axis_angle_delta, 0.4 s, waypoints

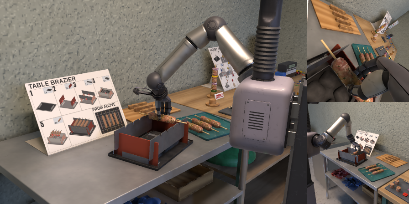R 475 -256 123, 1 -1 -100, -1 -100 1, 19, tips 12 24 104, 17 56 105, 4 56 105, -10 53 102. Base. Camera -79 1080 641, 39 -87 -30, -91 -41 2

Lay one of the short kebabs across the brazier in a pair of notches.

position: -0.2 0.1 -1.3; rotation: 0.12 0.08 -0.99 0.5; gripper: 1.8; thumb: 0.0 -0.1 0.0; index: 0.0 0.1 0.0; middle: 0.0 0.1 0.0; ring: 0.0 0.1 0.0
base: 0.0 0.0 0.0
